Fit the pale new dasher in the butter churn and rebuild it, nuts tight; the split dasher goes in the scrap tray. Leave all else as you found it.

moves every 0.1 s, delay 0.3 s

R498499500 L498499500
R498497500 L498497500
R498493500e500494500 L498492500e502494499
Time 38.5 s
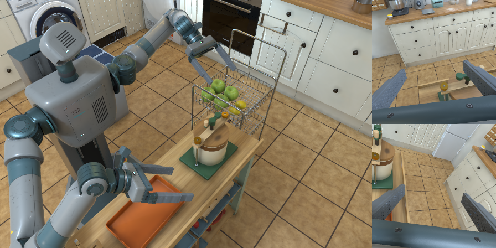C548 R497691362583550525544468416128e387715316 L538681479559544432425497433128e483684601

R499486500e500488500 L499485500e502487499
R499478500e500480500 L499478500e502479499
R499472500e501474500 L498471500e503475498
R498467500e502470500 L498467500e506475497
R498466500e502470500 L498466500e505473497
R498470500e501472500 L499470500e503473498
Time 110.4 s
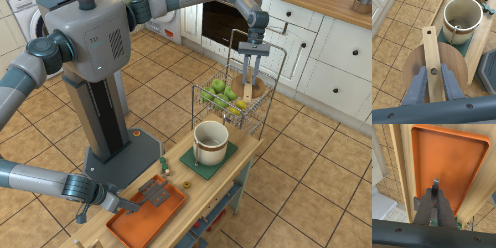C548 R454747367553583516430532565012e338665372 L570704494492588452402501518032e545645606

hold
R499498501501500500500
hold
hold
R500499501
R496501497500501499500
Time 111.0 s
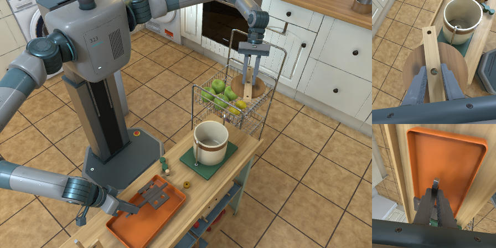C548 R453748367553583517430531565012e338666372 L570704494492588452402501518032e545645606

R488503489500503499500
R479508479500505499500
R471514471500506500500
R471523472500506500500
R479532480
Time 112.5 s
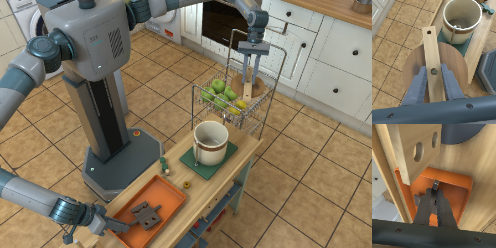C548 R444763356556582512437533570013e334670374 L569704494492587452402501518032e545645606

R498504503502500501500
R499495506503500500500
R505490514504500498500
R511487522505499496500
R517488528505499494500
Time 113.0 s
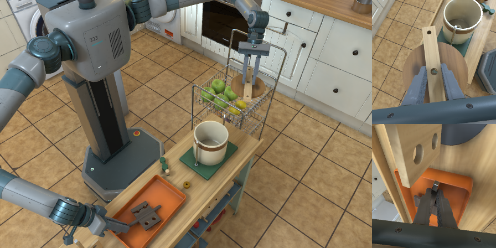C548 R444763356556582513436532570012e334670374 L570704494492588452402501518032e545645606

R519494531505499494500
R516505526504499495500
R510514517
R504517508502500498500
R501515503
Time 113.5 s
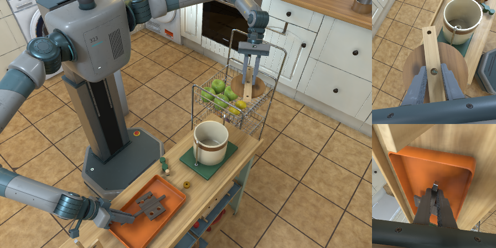C548 R450761366560577519438531572012e335672374 L570704494492588452402501518032e545645606

R500509501
hold
hold
hold
hold
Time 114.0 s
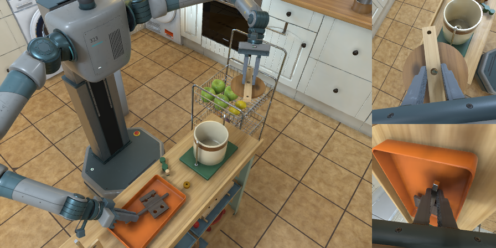C548 R451766368562576520438531572012e336675374 L569704494492588452402501518032e545645606

hold
R500499501
hold
hold
R500499501500500500514
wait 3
R499492501
R499480501e498488498
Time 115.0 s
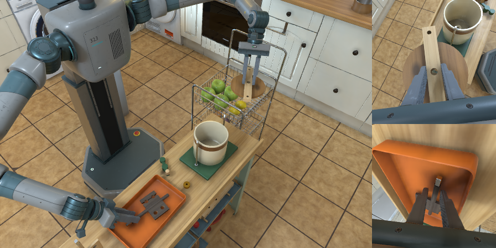C548 R451766368561576520438531572026e337675374 L570704494492588452402501518032e545645606

R499463500497499501524
R497449498491497503500
R494440494483493506500
R489435487474489510500
R483434479468487514500
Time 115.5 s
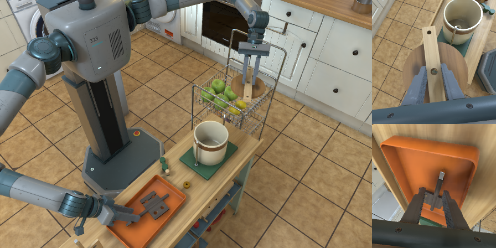C548 R451757368561577518437532570050e335670374 L570704494492588452402501518032e545645606

R477435471465485517500
R472438464466484519500
R467443459467483521500
R461448454469483524500
R457453450470483526500e506481498 Le501500497
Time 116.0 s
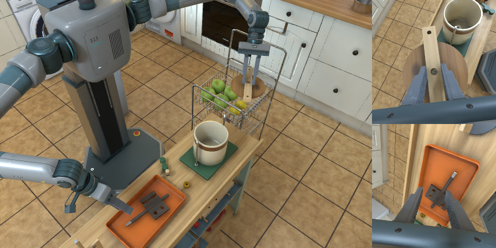C548 R445731359544589493419543541050e331658374 L570704494492588452402501518032e545645606

R455459448472483527500e506483498
R454466447475484528500
R457476451479486526500
R463486458485490521500
R472498469490493515500
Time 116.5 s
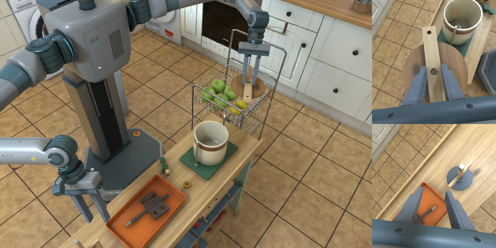C548 R426711337516590460402518502050e331651374 L570704494492588452402501518032e545645606

R482508480494496509500
R490512490
hold
hold
hold
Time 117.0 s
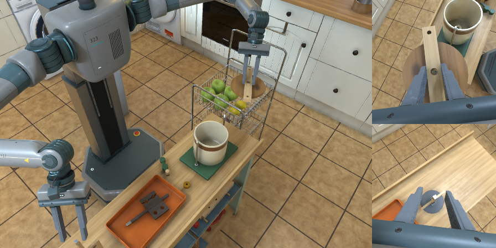C548 R418712326504587450400501493050e330651374 L569704494492588452402501518032e545644606

hold
R499511501
R499523501
R499534500
R499538500500501500500
R498536500
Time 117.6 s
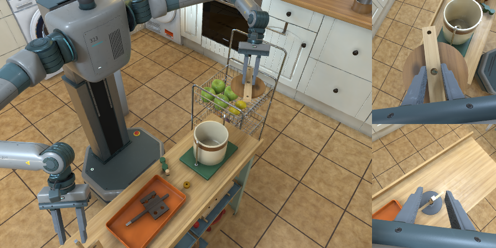C548 R417714326504586450400500493050e330652374 L570704494492588452402501518032e545644606

R499531501
R499520501
hold
hold
R499499501500500500460
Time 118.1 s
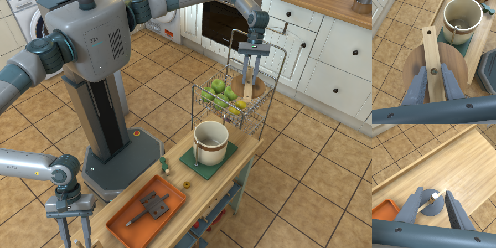C548 R417729326503586450400500494050e332656373 L570704494492588452402501518032e545644606

R499499501500500500460e502497499
R499499501500500500460
R500499501500500500486
hold
hold
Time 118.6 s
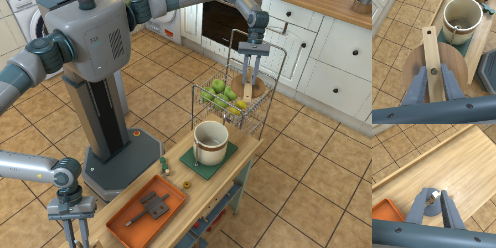C548 R417730326503586450400500494013e332655373 L570704494492588452402501518032e545644606

R499487501
R500474501
R501461503
R504454506
R512451515
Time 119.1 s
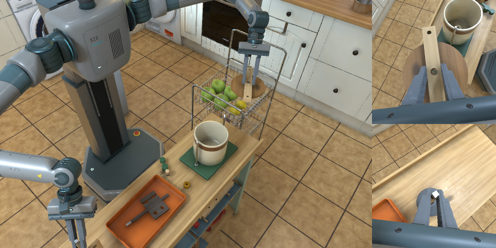C548 R417729326503586450400500494013e332655373 L570704494492588452402501518032e545644606

R521448523
R531450534e529481491
R537455541
R542460546
R544465548
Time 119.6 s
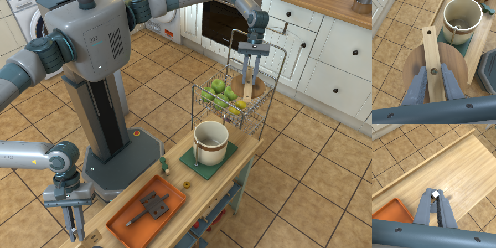C548 R422710331504586450400500493013e336650372 L569704494492588452402501518032e545644606

R545469550501498501500
R546472552502495501500
R547474553503488502500e553480497
R549476554505483502500
R550478555506477503500
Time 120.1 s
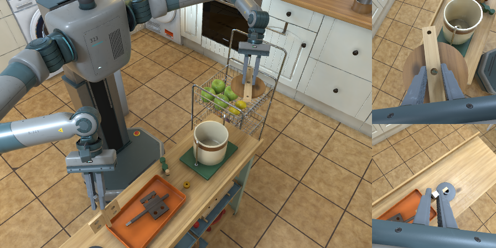C548 R439695349503586450400500493013e355642368 L570704494492588452402501518032e545644606

R550480555506474502500
R550482555506472502500
R551483556506471502500
R551484556505471501500e545488507
R552485557504471500500e547489509
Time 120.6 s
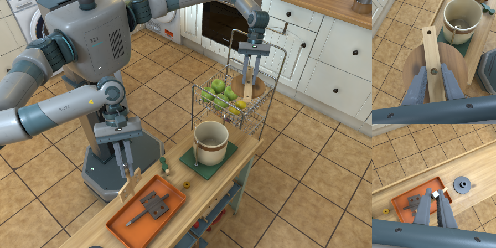C548 R462686374514590459408497462013e374635369 L570704494492588452402501518032e545645606

R551486557503471499500e545491510
R551488557503471499500e546495511
R551489557502471498500e546496513
R551491557502471497500e545498514
R551492557501471496500
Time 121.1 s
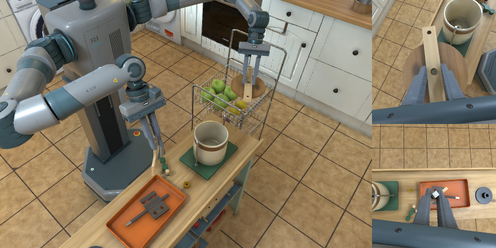C548 R482680394526592471428499431013e393631372 L570704494492588452402501518032e545644606

R551494558501471496500
R551497558500471495500
R551500557499471494500
R550503556498471493500
R549507554498473492500
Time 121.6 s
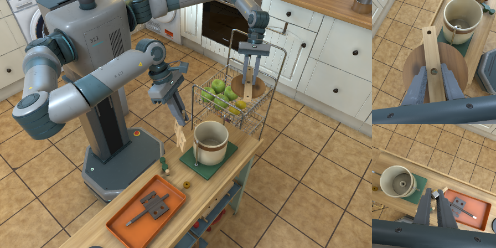C548 R503677418537592486461502408013e412630379 L570704494492588452402501518032e545644606

R543516549498477493500e537518519
R536523542499482494500e532521517
R526527530499487496500e524520513
R516526519499492497500
R507518509
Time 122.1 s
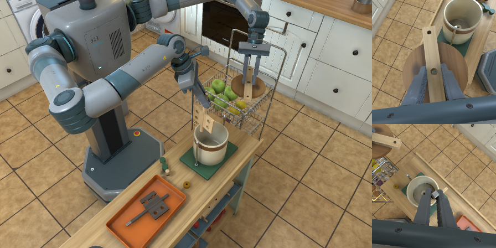C548 R524681440547588500498501400013e428636387 L570704494492588452402501518032e545644606

R502509504500498498500
hold
hold
hold
hold
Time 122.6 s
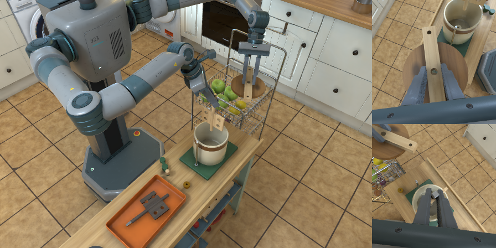C548 R530689447550586504508500400013e432641389 L570704494492588452402501518032e545644606

hold
R497499499
hold
hold
hold
hold
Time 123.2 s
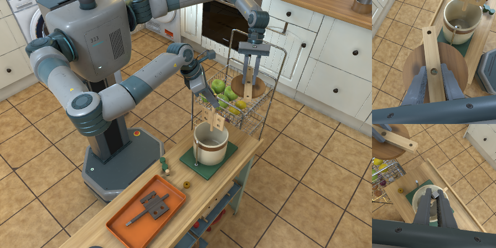C548 R530689447551586504508500400013e431641388 L570704494492588452402501518032e545644606

R498509500
R499520501
R498532501
R499538500
R498542500
R498544500
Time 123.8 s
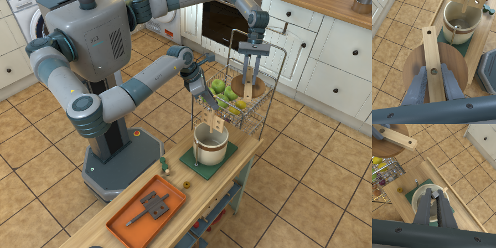C548 R530694447550586504508500400013e432644388 L570704494492588452402501518032e545644606

R498544500
R498542500
R498536500
R498529500
R498517500500500500500
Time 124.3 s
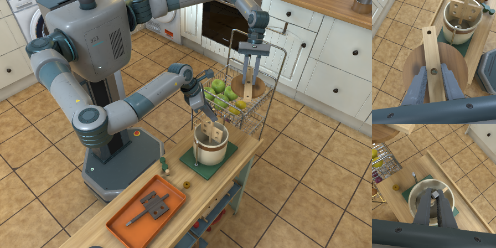C548 R530714447551586504508500400013e432656388 L570704494492588452402501518032e545644606

hold
hold
hold
hold
R499501500
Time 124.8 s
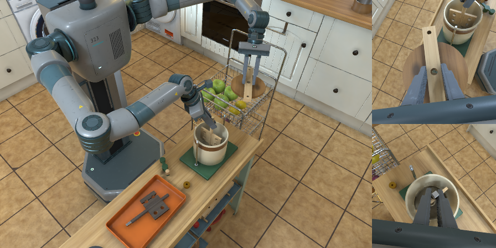C548 R529720447550586504508500400013e431661388 L570704494492588452402501518032e545644606

R499504500
R498506500
R498506500
R498506500
R498506500
R498506500
R499506500
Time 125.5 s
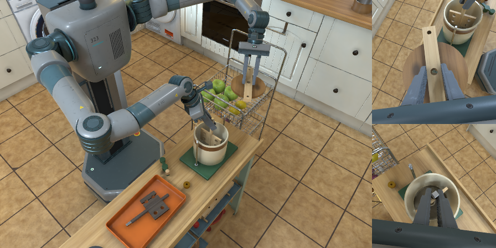C548 R530723447550586504508500400013e431662388 L570704494492588452402501518032e545644606

R499505501
R499505501
R498503501
hold
hold
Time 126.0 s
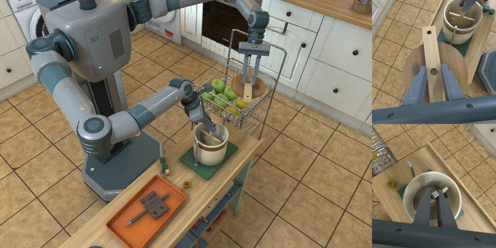C548 R530725447550586504508500400013e431664388 L570704494492588452402501518032e545644606

hold
R499499500
hold
hold
hold
hold
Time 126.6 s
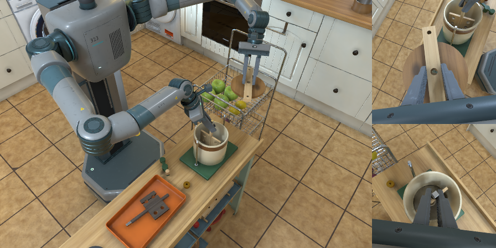C548 R530725447550586504508500400013e431664388 L570704494492588452402501518032e545644606

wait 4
R498499500500500500527
hold
hold
hold
R499497500
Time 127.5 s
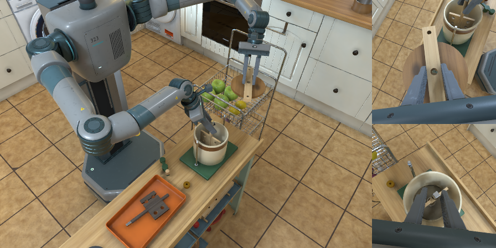C548 R529725447550586504508500400040e431664388 L570704494492588452402501518032e545644606

R499488500
R499476500501501500506
R497462499502504501500
R495453496504508502500
R491452489508516505500
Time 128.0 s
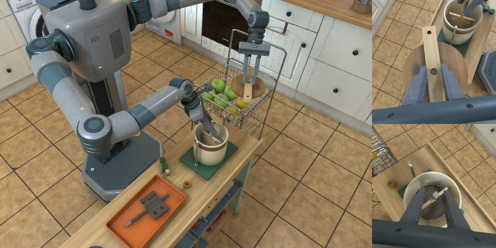C548 R530723447550586504508500400046e431662388 L570704494492588452402501518032e545644606

R486459481512523507500
R480473471515530509500
R474488463517535510500 L497498498
R469504456517541512500 L490498490500502500500
R467519451518545513500 L481498481500504500500
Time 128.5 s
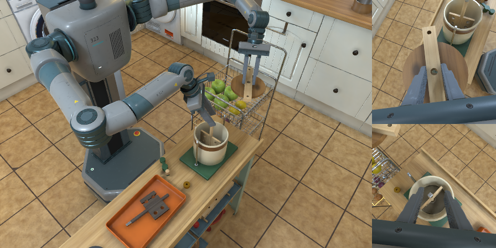C548 R525705440544590503479514403046e429653386 L570704494492588452402501518032e545644606

R466532451517549514500 L470498468501509500500
R467542453516551514500 L462498459501512500500
R470548457514552514500e484523493 L456498452501516500500e513493453
R472553461512553514500 L453498450501517500500e512493449
R475556466510553514500 L452498449500518499500
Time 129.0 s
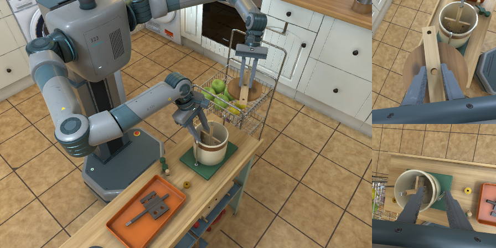C548 R514714423530595502427525436046e419658380 L562704485488588454403500526032e547644599

R476560471508554514500 L452497449500518500500
R480560476506553513500 L452497449499518500500
R483561481503551512500 L453497449499517500500
R487557487502544510500 L454498451499516500500
R491552492500536508500 L457498455499515501500e500501446
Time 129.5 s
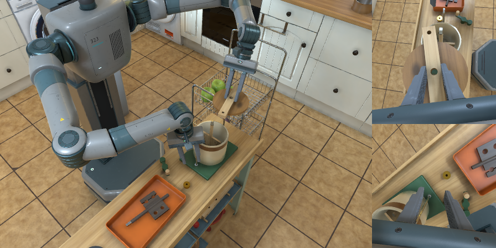C548 R504737409512599502401512508046e416669379 L544704464477588459413500549032e552642577

R494543496500525506500 L465497464499511501500
R496533498499514503500 L474498473499507501500
R498521500499506501500 L484498484499503500500
hold
hold
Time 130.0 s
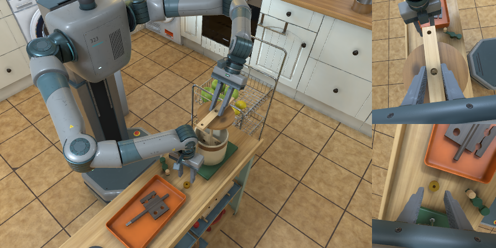C548 R501759405500600500416500554046e418680384 L527704446469588464424500565032e552642557

R499499500500500500500
hold
hold
hold
L499499501
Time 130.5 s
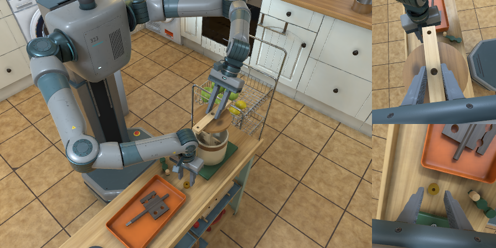C548 R501761405500600500416500555046e419682384 L526703445469588463424500565032e552642555

hold
R500498501 L500499502
hold
hold
R499499500
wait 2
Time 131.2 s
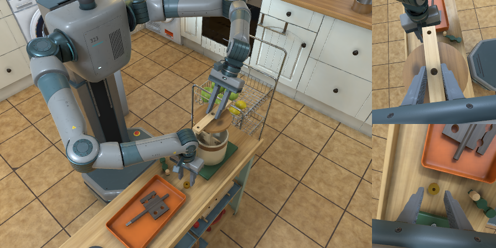C548 R501760405500600500416500555046e419682384 L527704445469588463424500565032e552642555

L498506500
L498514500
L498521500
L499522500
L499522501
L499520501
L499513501
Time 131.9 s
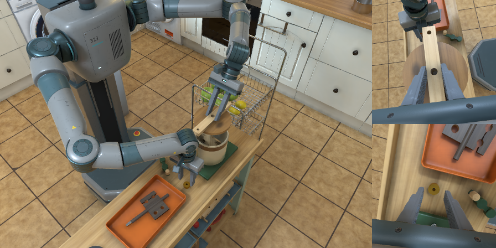C548 R501760405500600500416500555046e419682384 L526709445469588463424500565032e552645555

hold
hold
hold
hold
L499501500
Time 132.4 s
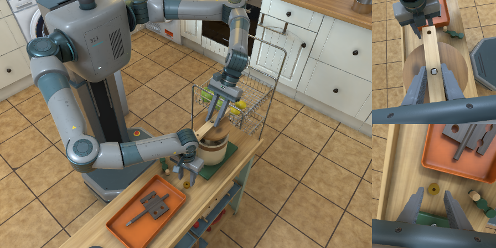C548 R501760405500600500416500555046e419682384 L526715445469588463424500565032e552648555

L499503500
L498505500
L498505500
L498506500
L499506501
L499506501
L499506501
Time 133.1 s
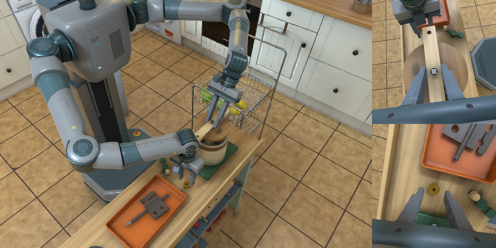C548 R501760405500600500416500555046e419682384 L526717445469588463424500565032e552649555

L499506501
L499506500e500503496
L499506500e500502496
L499505500
L498506501
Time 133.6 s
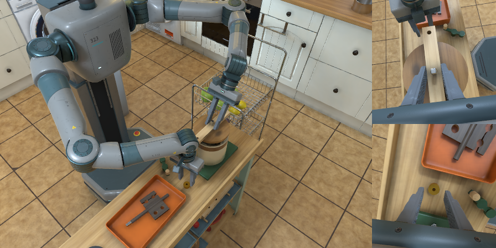C548 R501760405500600500416500555046e419682384 L526720445469588463424500565032e552651555

L499505501
L499506501
L499506500
L499506500
L498505500
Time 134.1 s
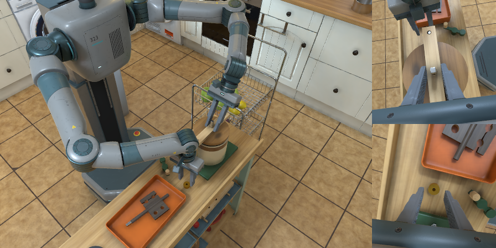C548 R501761405500600500416500555046e419681384 L526724445469588463424500565032e552652554

L499505501
L499505501
hold
hold
hold
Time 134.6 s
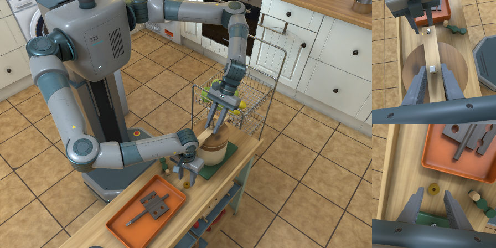C548 R501760405500600500416500555046e419681384 L526726445469588463424500565032e552654554

L499499500
hold
hold
hold
L499499501500500500514
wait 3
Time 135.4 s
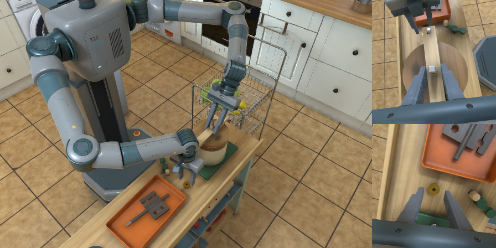C548 R501760405500600500416500555046e419681384 L526727445469588463424500565034e552654554

L499498500
L499490500
L499479500
L500465505504492502500
L501455512509482504500
L503452524515468508500
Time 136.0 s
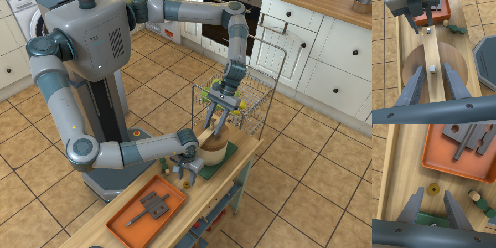C548 R501760405500600500416500555046e419681384 L526724445469587463424500565046e552653554

L505455535520458510500e498456518
L509466548522449512500
L511478556523444512500
L512496561523441511500
L512513561523440510500
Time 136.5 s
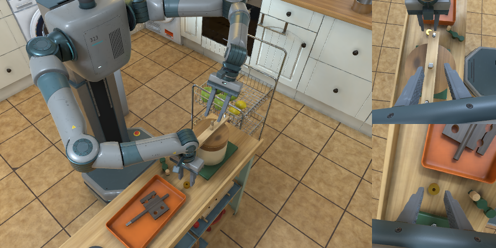C548 R501760405500600500416500555046e419681384 L528707455474591469405482525046e552638561

L510531555522439508500e498493526
L509544547521438507500e499498515
L507552538519437505500
L506558531518437503500
L505561524516436501500
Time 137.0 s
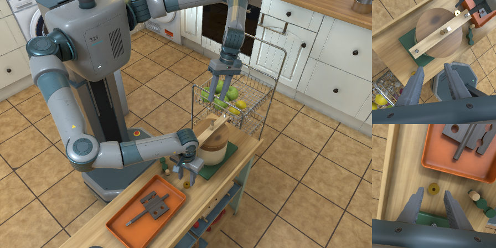C548 R501760405500600500416500555046e419681384 L533711476483596479419474448046e551632575

L504563519515436500500e504517478
L503561514513439498500e504519474
L502558511511443497500e503520469
L502552507508450496500e502521470
L501548505506458496500e502527475
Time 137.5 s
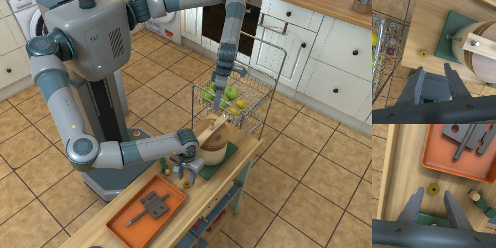C548 R501760405500600500416500555046e419681385 L536736488492599491494491401046e552637571

L500541503504471497500e502533485
L499534503503482498500e502534492
L499523502e500524495
hold
hold
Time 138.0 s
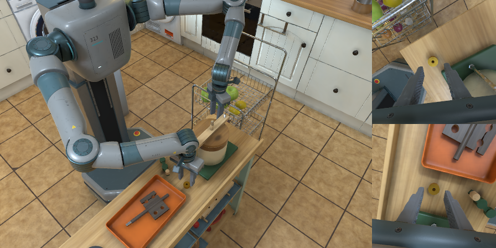C548 R501760405500600500416500555046e419681384 L537756490499600499552500415046e553648563

hold
hold
R499510500 L499509500
R499520500 L499520500
R499528500 L499527500
